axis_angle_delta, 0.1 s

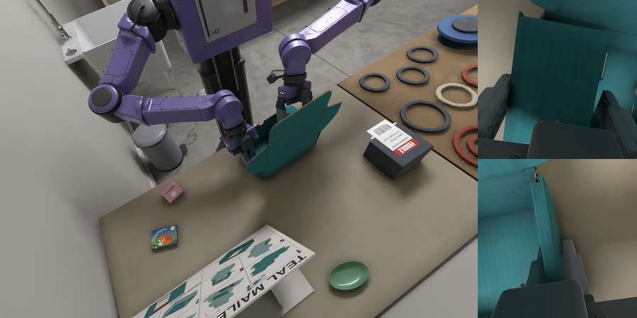R 514 -156 23, 46 5 -89, 12 -99 0, 13. L 479 28 77, 37 -19 -91, 11 -96 25, 94. Base. Camera 890 -285 653, -55 13 -83, 44 88 -15

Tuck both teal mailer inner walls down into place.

right position: 0.0 0.1 -0.8; rotation: 0.30 0.95 -0.03 0.2; gripper: 0.4
left position: 0.1 0.0 1.1; rotation: -0.98 0.18 -0.10 14.4; gripper: 9.4
